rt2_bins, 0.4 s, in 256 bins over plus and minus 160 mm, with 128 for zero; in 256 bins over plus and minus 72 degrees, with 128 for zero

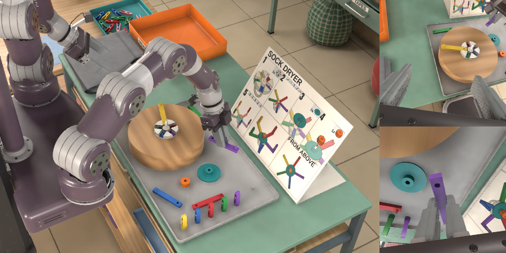R 540 -49 957, 14 -27 -95, 88 47 0, 15. L 296 288 1133, 63 -27 -73, -39 -92 0, 94. Base. Camera -159 -1072 2247, 35 62 -71, 87 -49 1

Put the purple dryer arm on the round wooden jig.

0 70 185 139 128 128 115 255 128 128 128 128 128 128 0 128 128 128
